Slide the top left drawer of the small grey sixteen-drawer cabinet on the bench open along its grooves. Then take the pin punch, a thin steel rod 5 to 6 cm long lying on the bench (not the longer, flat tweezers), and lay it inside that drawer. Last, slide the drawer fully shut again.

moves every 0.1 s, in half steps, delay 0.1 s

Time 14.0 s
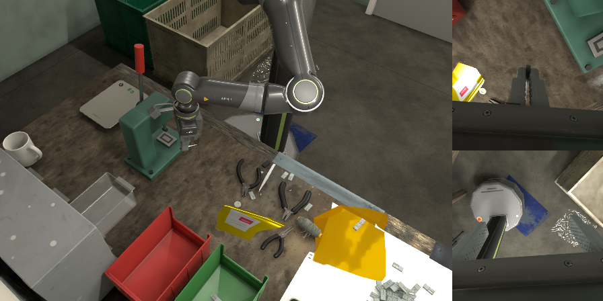C552 R451645612500600500486500599110e490540648 L470712411491599490474508596005e547656411

L446436437498482500500
L448434437498480500500
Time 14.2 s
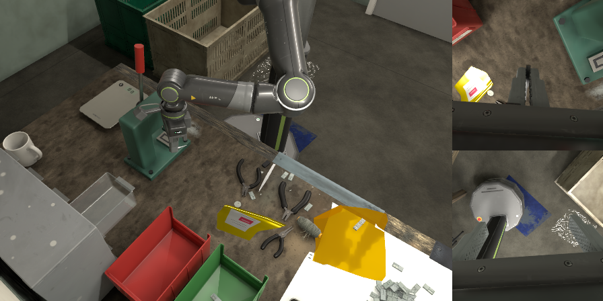C552 R451645612500600500486500599110e490540648 L463705403493599489467509594005e540652407

L450432435498480500500
L452430435498480502500
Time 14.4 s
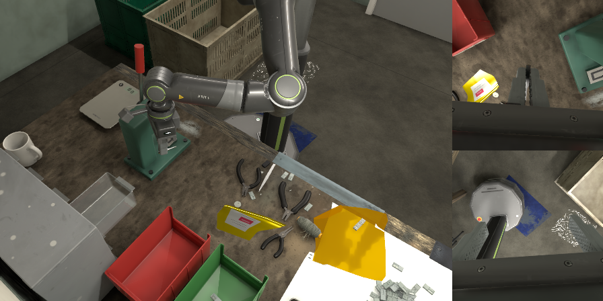C552 R451645612500600500486500599110e490540648 L457698396494599488460509591005e533648405

L454432435498478504500
L453434431498478504500
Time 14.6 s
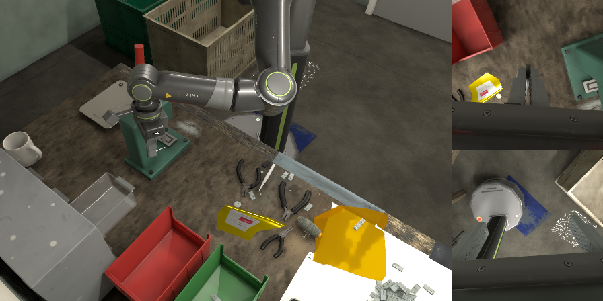C552 R451645612500600500486500599110e491540648 L451690388495599487453509588005e527645403

L455438427498476506500
L455448421500474506500
